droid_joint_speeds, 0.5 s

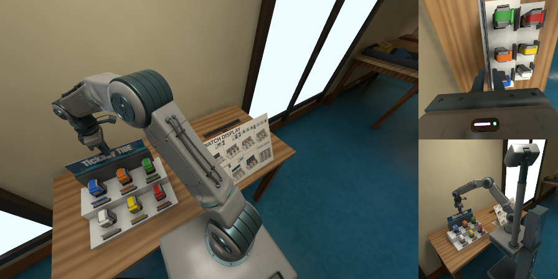R joints -21 37 16 80 -11 65 128, 556 305 267, -1 -1 -100, -100 -2 1, 18. Torso joints 598. Base. Camera -6 113 788, 59 -32 -74, -47 -88 0

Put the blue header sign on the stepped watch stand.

[0.10, -0.51, 0.03, 0.57, 0.13, -0.08, -0.05, 0.83, 0.000, 0.000, 0.000, 0.000]
